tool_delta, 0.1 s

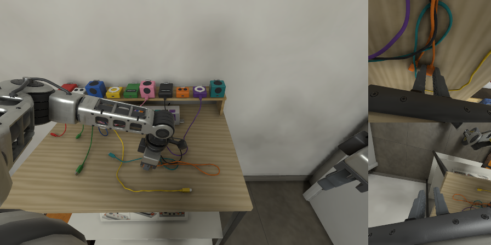R 300 310 165, -8 98 16, -90 0 -44, 19. L -129 489 323, -35 94 3, -9 0 -100, 15. Base. Head 25 42. Camera 504, 0 67 74, 100 0 0

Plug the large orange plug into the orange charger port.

L496499495500500500485 B500500500
